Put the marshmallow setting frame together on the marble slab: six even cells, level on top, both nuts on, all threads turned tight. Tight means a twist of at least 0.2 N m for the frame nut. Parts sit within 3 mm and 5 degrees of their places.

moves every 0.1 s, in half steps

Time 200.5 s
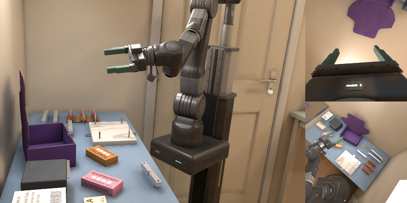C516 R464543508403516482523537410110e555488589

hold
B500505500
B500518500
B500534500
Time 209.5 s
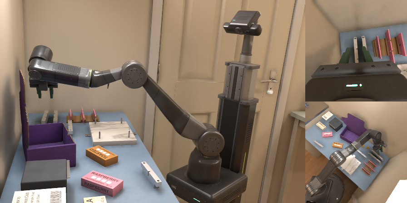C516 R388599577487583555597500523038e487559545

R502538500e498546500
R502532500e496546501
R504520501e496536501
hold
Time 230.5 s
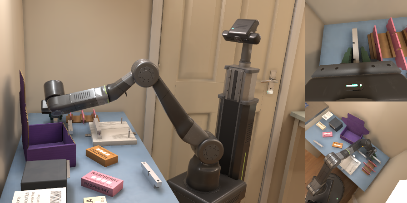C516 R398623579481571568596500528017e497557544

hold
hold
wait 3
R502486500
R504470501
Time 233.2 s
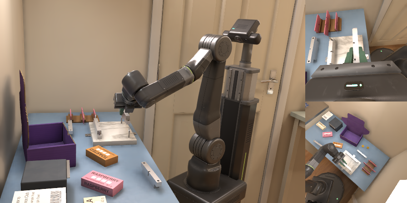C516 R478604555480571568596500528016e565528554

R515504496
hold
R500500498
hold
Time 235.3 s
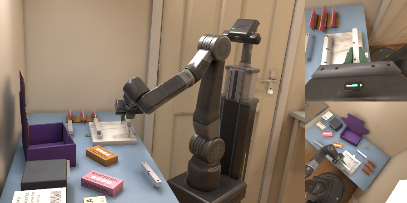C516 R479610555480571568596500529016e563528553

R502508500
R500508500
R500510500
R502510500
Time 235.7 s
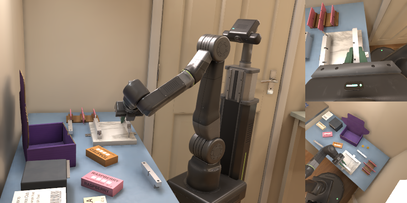C516 R479612554480571568596500529016e563529552

R502508500
R502508500500498500500
R502510500
R502510500
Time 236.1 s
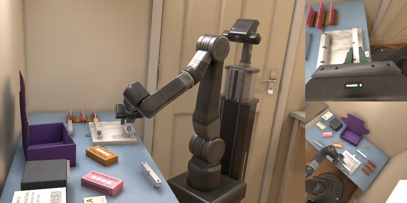C516 R479615554480571567596500529016e562529552

R504508501
R504508501
R504510501
R504510503
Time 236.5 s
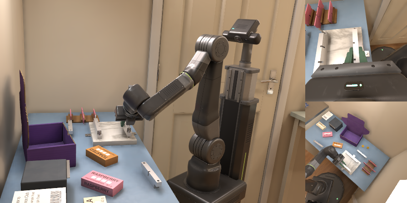C516 R479617554480571567596500528016e561529551

R502508502
R504506501
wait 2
R502498500500500500500
hold
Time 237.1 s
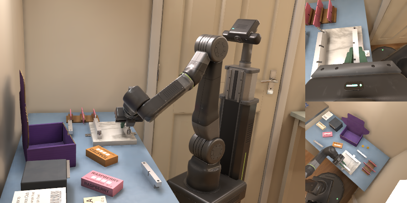C516 R479618554480571567596500528016e560529550

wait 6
R502498500500500500512
hold
hold
hold
R500500500
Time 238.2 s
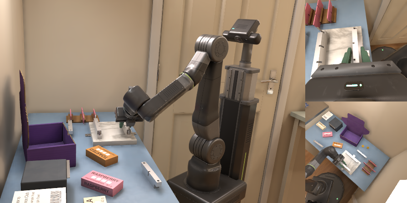C516 R480618555480571567596500528028e560529551

hold
hold
R502498500500500500510
R502488500500498500500
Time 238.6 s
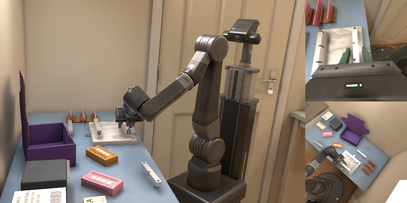C516 R479618555480571568596500528038e560529551

R502472500
R496450501
R484434499498500500500
R464442496492500497500
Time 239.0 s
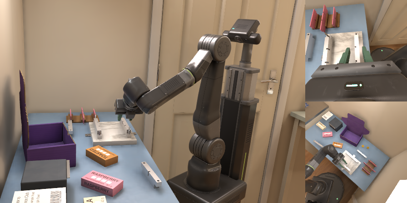C516 R478608555479572567596500529038e564528553

R442462493487500496500
R416484490483500495500
R401498488481500493500
R393504487479500493500
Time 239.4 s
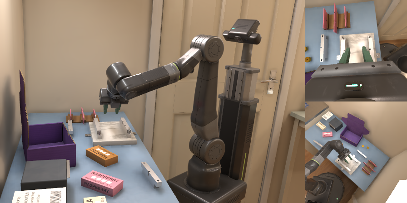C516 R461603553483580557596500529038e553530548

R391504486477500494500
R392504489477500494500
R395506487479500494500
R405512487481500495500
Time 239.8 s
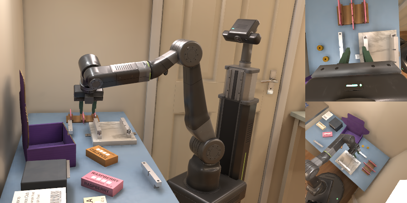C516 R437604550488590542596499529038e533536543

R419516489482500497500
R442514495486500498500
R468508497492500499500
R488502498
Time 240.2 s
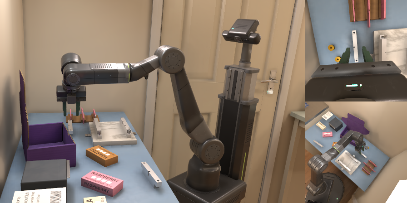C516 R423608548491594533596499528038e519542541

hold
hold
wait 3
R504498499
hold
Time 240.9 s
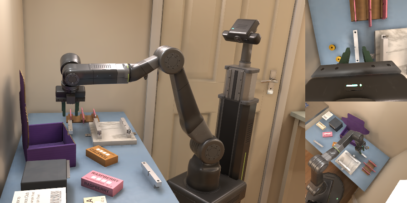C516 R423608548490594533596500529038e519542541

hold
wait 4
R502510502
R501526504
R501542508
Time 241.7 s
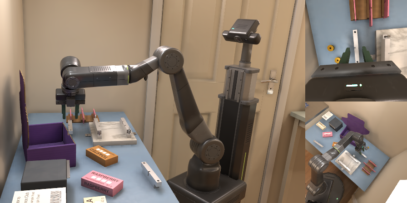C516 R423612548490594533596500529038e519542541

R501550508
R501550506
R501542504
R502528502
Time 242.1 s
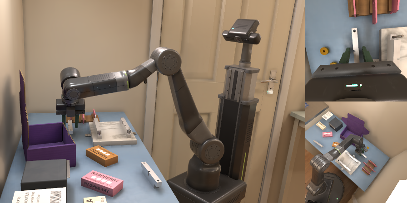C516 R422622550490594533596500528038e517543541

R502514502
R502506500
hold
hold
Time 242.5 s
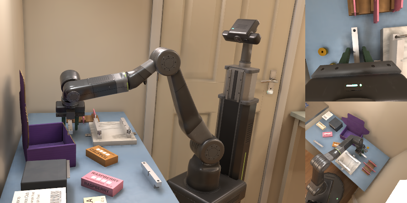C516 R422624550490594533596500529038e516544541

R504496501498500500462
hold
hold
hold
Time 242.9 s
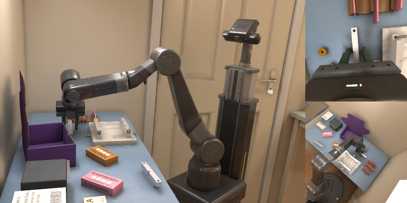C516 R422624550491594532596500528030e516544541

hold
hold
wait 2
R502486500
R502468500
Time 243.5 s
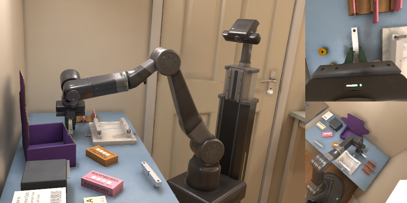C516 R422623550491594532596500529016e516544541

R504442501500498502500
R506422501502496502500
R513420506502488500500
R520432511500476500500
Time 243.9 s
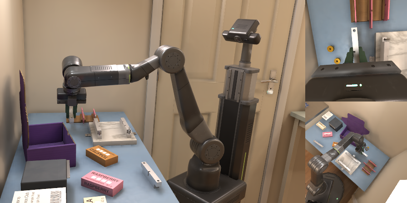C516 R423609550488594532594500533016e521541543

R530454517500464500500
R537476520500456500500
R541492521500450500500
R543496521500448500500
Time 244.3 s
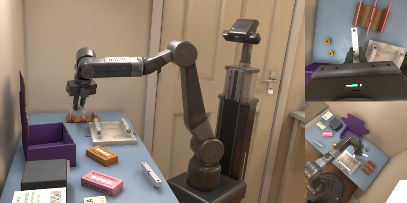C516 R430603555479594527579500561016e534535548

R545496522500448500500
R545496522500448500500
R543498521500448500500
R543498521500448498500
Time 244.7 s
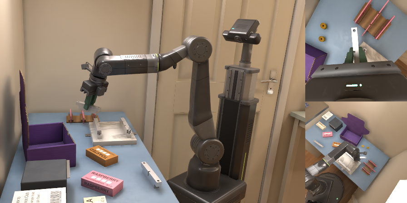C516 R440602559470594516549501587016e548530553

R545498522500448498500
R545498522500448500500
R545498520500448500500
R545498520500448500500
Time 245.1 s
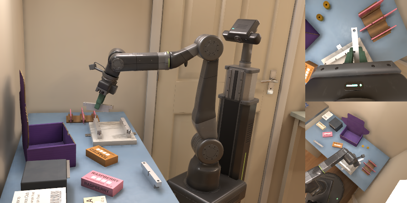C516 R449603564466594503511501599016e559529556

R543502519502450500500
R540508517502454500500
R532518513500464498500
R523526510500476498500
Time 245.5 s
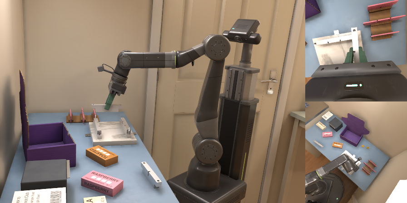C516 R458605568467594492477501597016e566528557

R512524504500488500500
R506516501500496500500
hold
hold
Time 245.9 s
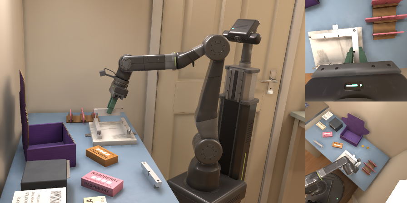C516 R459609568468594490472501596016e566528557

R500498498
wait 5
R500500500
hold
hold
hold
hold
R500498498
hold
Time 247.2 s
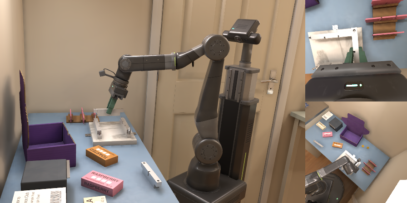C516 R459609568468594490472501596016e565528557

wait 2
R502500498
R502504498
R502508498500498502500
R502510498
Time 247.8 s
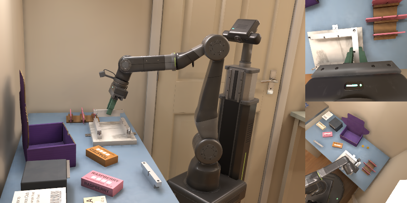C516 R459610568468594490471501596016e565528557

R502508498500500500500
R500508498
R500508500
R500510500
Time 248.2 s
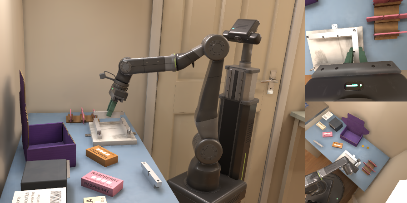C516 R459612568467594490471501596016e565528557

R500510500
R500508500
R500510500
R500510498
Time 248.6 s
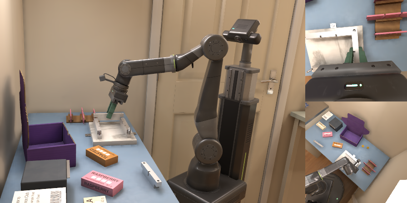C516 R459614568468594490471501596016e564528557

R500508498
R500508498
R500510498
R500514498
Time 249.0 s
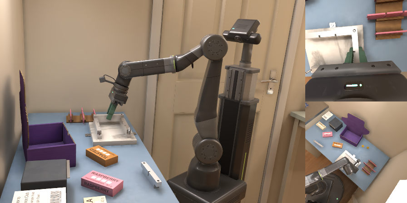C516 R459616568468594490472501596016e563528557

R500512500
R500508500
R500506500
hold
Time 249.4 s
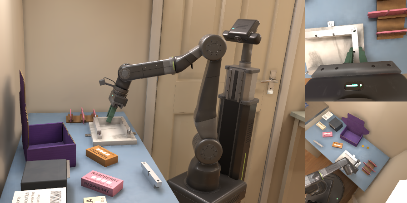C516 R459619568468594490472501596016e562528557

hold
R500500500500500500512
hold
hold
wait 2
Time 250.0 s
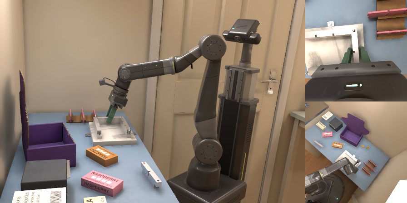C516 R459619568468594490472501596028e562528557

R500500498
hold
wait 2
R502488500
R502472498500500502510
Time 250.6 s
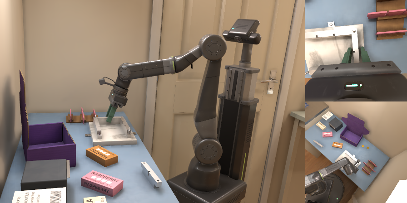C516 R459617568468594490472501596028e562528557

R503450494500498502500
R506438487500494500500
R513444470500486500500
R523460449499476504500
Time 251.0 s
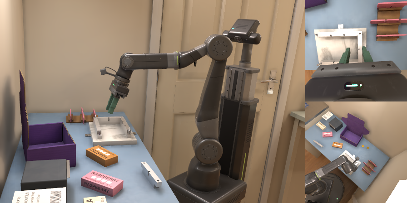C516 R461605563468594487464500593038e568528557

R532480426497468506500
R539492409497460504500
R542498402497456504500
R545500398495454505500
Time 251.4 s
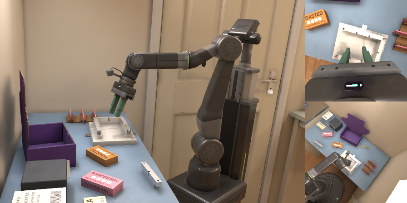C516 R469604544470592476438500578038e576528558

R547500396495452505500
R547500398495452503500
R547500398493454503500
R547500398493454503500
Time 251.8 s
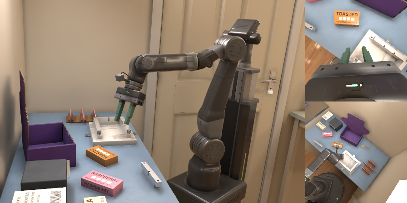C516 R479604521477590464415500552038e581529562

R547498398493454503500
R547498398491454503500
R547500398492452501500
R549500399492452501500
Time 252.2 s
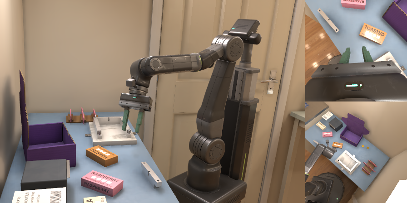C516 R490603499491588454402500519038e578529563

R549500399492454501500
R549498399492454499500
R549502401494454499500
R548504404492454499500
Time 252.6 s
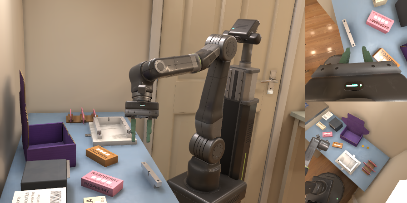C516 R499603480505586450401500489038e571528559

R544510414492458497500
R536516427494466497500
R525516447496476499500
R515512470496486499500
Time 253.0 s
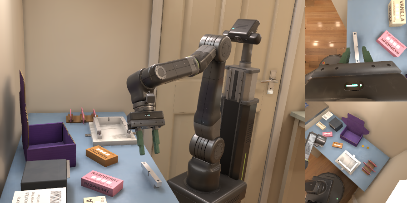C516 R507607464520584450407500463038e564529551

R508504487498494500500
hold
hold
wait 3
R498500502
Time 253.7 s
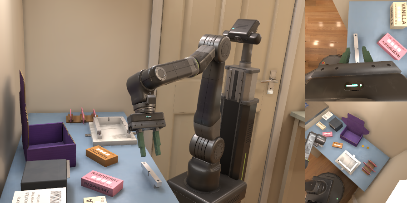C516 R508607463521584450408500461038e563529550

hold
hold
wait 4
R502514498
R505528495
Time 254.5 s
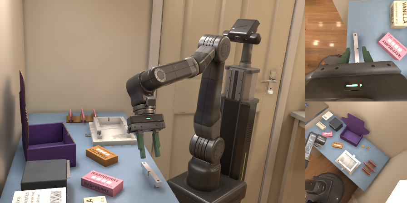C516 R508609462521584450408500461038e563529549

R506544491
R506552489
R506550491500498500500
R505542495
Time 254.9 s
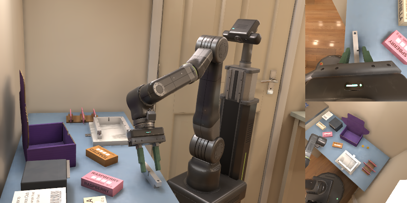C516 R509620460521584450408500461038e560529545

R502528498
R502518498
hold
hold
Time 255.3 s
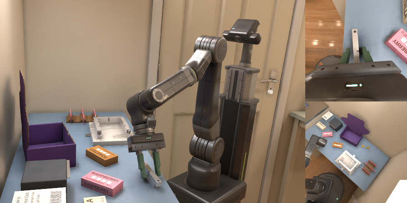C516 R509623460521584450408500460038e558530544

R500498502500500500462
hold
hold
hold
hold
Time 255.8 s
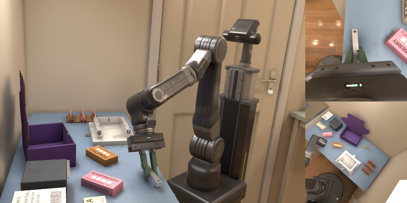C516 R509623460522584450408500460016e558530544

hold
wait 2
R500486500
R500470500
R499448504500502500500
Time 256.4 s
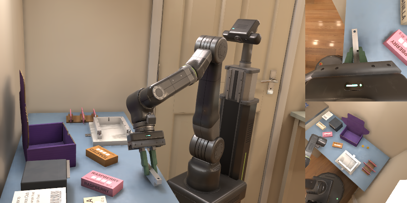C516 R509620460521584450408500460016e559529545

R499430508498504500500
R491430517498512500500
R483444530500522500500
R473466544500534500500
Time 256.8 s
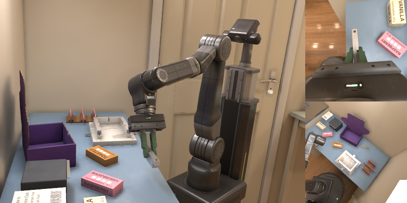C516 R507607463517584448405500469016e565528552

R464484557500544500500
R459496564500548500500
R458498570500550500500
R458500570500552500500
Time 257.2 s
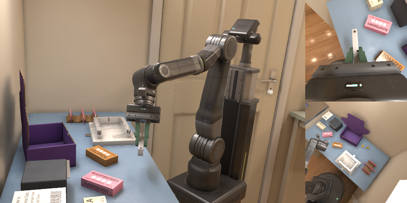C516 R498605477498583445400500504016e573528560

R458500570502552500500
R458500572502552500500
R456498572502552502500
R458498572502550502500
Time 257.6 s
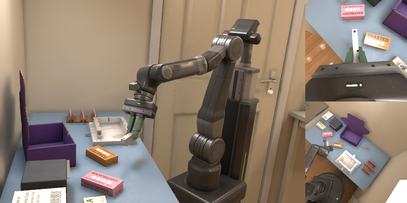C516 R489605493477584450409500543016e580529566

R458500572500550500500
R458500574500552500500
R458498574502552500500
R460500574502552500500
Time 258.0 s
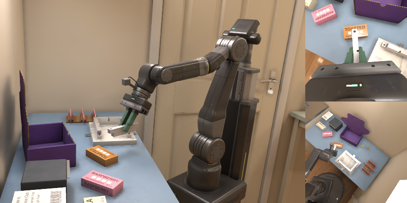C516 R480605509460584463432501573016e584530568

R460500572502552500500
R463502567500548500500
R468506562500542500500
R476512547502532500500
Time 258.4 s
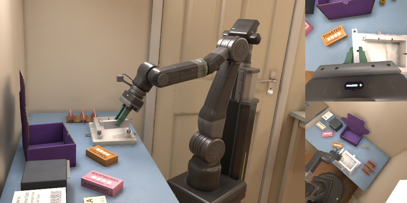C516 R472605524450584479462501593016e585530566

R485516528502520500500
R492514513502510502500
R497510504
R500504500500500500500
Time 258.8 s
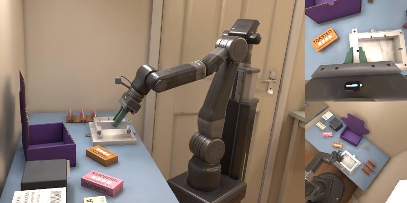C516 R470608528448584485471500596016e583529565

hold
hold
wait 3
R502500498
hold
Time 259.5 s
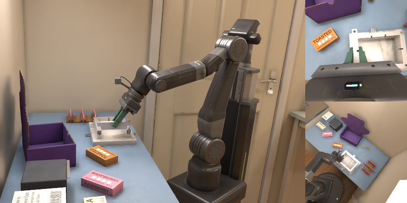C516 R470609528448584484471500596016e583529565

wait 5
R500500500
R500504500
R502508502
R502510502
